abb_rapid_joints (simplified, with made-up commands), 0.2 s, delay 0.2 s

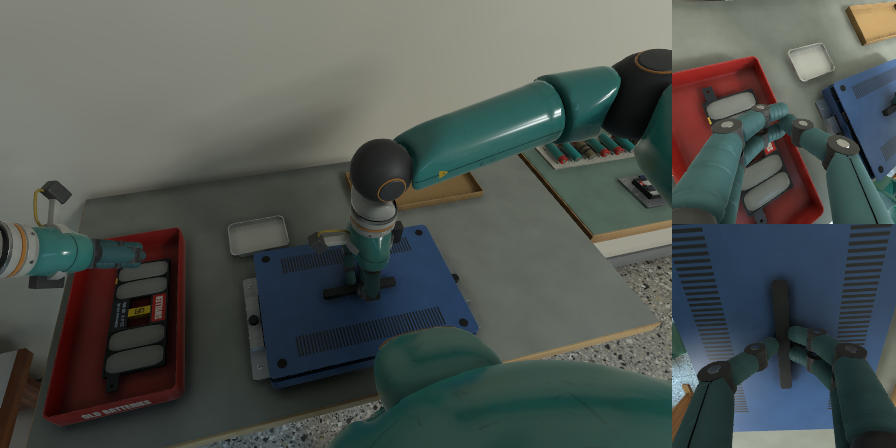R joints 96 36 -86 109 -90 75 -88, 361 -1 64, 0 4 -100, 100 -1 0, 9, tips 0 -14 145, 12 12 147, -12 12 146. L joints 50 102 -55 117 -64 36 -95, 441 321 133, 42 -48 -77, -45 -85 29, 0, tips 0 4 144, 12 -4 147, -12 -5 146. Torso joints 485. Base. Camera 49 127 592, 63 -17 -76, -24 -97 2
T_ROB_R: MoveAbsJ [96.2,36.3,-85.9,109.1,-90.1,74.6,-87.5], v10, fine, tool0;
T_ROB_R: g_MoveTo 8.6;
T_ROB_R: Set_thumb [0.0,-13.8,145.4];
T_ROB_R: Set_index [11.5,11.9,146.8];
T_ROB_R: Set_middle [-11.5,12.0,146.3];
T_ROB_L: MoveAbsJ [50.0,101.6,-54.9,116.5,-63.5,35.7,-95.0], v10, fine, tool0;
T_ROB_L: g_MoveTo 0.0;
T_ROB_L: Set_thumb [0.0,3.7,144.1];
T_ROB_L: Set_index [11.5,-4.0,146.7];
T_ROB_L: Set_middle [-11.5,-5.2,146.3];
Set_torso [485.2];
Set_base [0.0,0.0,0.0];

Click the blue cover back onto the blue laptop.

T_ROB_R: MoveAbsJ [95.2,35.8,-86.7,108.6,-91.3,73.9,-87.5], v30, fine, tool0;
T_ROB_R: g_MoveTo 0.0;
T_ROB_R: Set_thumb [0.0,1.3,138.6];
T_ROB_R: Set_index [11.5,-0.6,141.9];
T_ROB_R: Set_middle [-11.5,1.2,141.6];
T_ROB_L: Set_thumb [0.0,2.7,143.5];
T_ROB_L: Set_index [11.5,-2.3,146.3];
T_ROB_L: Set_middle [-11.5,-4.3,145.0];
